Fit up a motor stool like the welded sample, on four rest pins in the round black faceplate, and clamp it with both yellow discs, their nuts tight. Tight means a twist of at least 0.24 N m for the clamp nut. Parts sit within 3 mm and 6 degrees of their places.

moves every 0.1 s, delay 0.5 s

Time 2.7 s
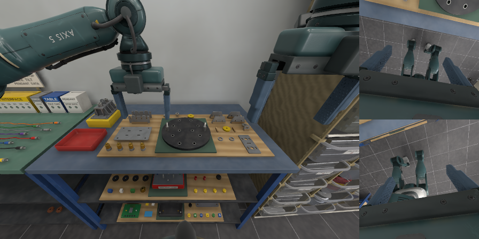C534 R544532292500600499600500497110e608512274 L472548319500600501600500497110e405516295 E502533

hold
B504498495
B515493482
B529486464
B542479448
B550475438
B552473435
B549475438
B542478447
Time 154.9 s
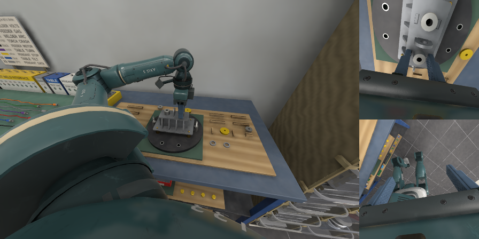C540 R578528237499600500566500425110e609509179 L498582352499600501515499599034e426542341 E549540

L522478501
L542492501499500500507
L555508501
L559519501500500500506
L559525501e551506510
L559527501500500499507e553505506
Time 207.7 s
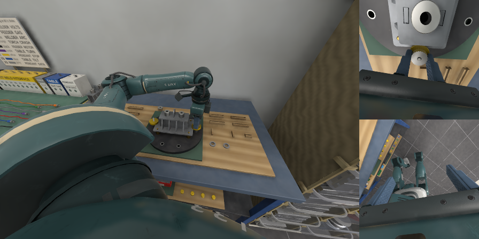C540 R578530237499600500566500425110e609510179 L516595349500600501540499591031e441550347 E549540

L500500499
hold
L500500499499503500500
L500500499499511500500
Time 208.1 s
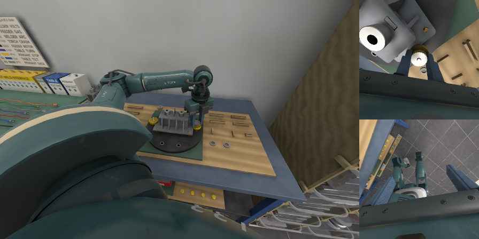C540 R578529237499600500566500425110e609510179 L515593349500600501589500546031e441548347 E549540

L500500499500521500500
L500500499500526500500
L500500500500524500500
L499500500500515500500
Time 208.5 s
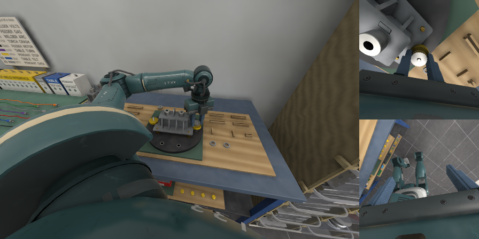C540 R578529237499600500566500425110e609509179 L515594349500600501594500535031e441548347 E549540

hold
hold
hold
L500500500500502501515
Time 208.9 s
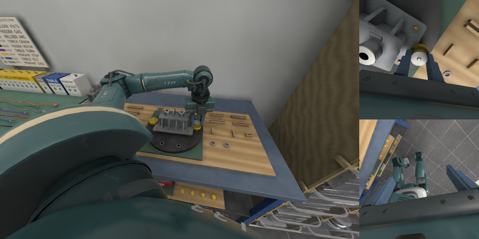C540 R578529237499600500566500425110e609510179 L515594349500600500600500507031e441548347 E549540

L500500500500502501508
hold
hold
hold
hold
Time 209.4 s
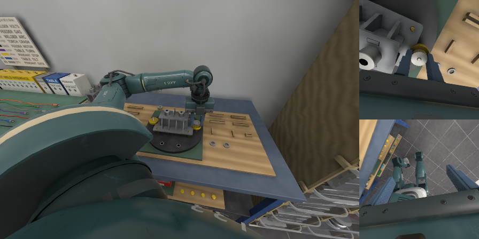C540 R578529237499600500566500425110e609510179 L515594349500600501600500500030e441548347 E549540

hold
hold
hold
hold
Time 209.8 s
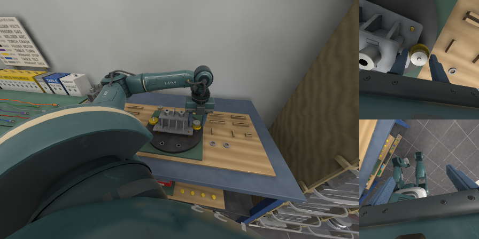C540 R578529237499600500566500425110e609510179 L515594349499600500600501498045e441548347 E549540

L500486500
L500471501
L499454502500498499500
L497448504500495500504
L489460512500483500500
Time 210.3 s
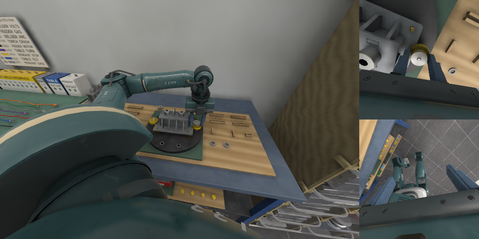C540 R578529237499600500566500425110e609510179 L515594349499600501600501498038e441548347 E549540

L480480521500470500500
L474498527500463500500
L474507527500461501500
L475510527500461501500e479498493
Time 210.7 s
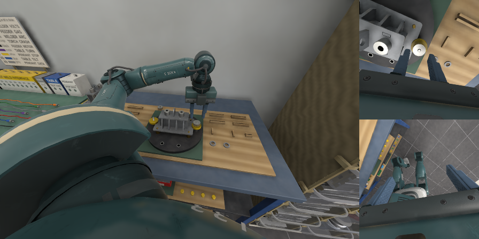C540 R578529237499600500566500425110e609510179 L515580349500600501600500500039e442546347 E549540

L475510527500461500505
L474510527500462500500
L474510527500462500503
L474509527501462501500
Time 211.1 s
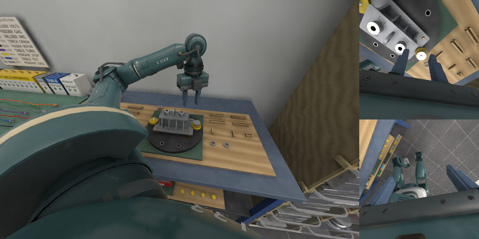C540 R578529237499600500566500425110e609510179 L507572358500600500591500542042e438543346 E549540

L474509527501462501500
L474510527501462500500
L474510527500462500503
L475510527500462500500
